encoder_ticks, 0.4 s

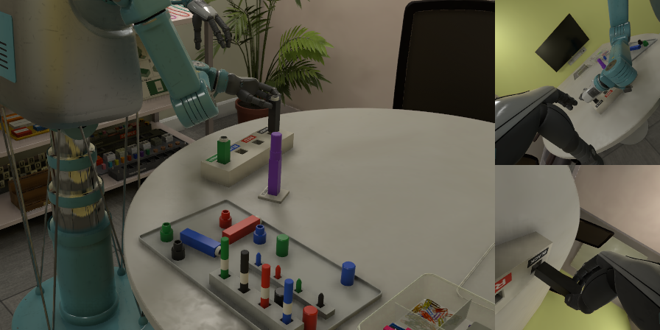R joints 21 21 -53 97 -53 -94 9, 462 -279 133, 16 -95 -25, 99 17 -2, 19, tips 15 29 124, 21 64 125, 4 63 125. L joints 61 24 -60 88 90 -60 -41, 479 -11 234, 1 -26 -97, -4 97 -26, 96, tips 15 12 123, 21 -106 124, 4 -106 125. Torso joints 352. Base. Camera -721 -1360 747, 64 63 -45, 71 -70 2
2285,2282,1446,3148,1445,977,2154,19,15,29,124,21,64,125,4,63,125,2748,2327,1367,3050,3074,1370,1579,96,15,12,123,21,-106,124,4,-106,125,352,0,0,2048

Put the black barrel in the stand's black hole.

2285,2274,1443,3127,1444,983,2160,5,16,39,121,21,57,123,4,59,123,2748,2327,1367,3050,3074,1370,1579,96,15,12,123,21,-106,124,4,-106,125,352,0,0,2048
